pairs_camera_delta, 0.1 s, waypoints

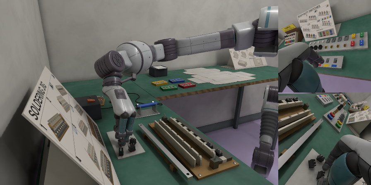R -62 148 618, -13 96 24, 45 27 -85, 10, tips 22 36 153, 23 80 155, 9 54 93. L 447 16 354, 3 95 32, 52 -29 80, 119, tips 22 14 152, 30 -130 154, 6 -130 154. Camera 1174, -3 -95 -32

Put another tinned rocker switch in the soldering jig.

R: position x=+0 y=-1 z=+0 grip=-8 thumb thumb_x=-1 thumb_y=+6 thumb_z=+0 index index_x=+0 index_y=-4 index_z=+0 middle middle_x=+0 middle_y=+0 middle_z=-1 | L: position x=+0 y=+0 z=+0
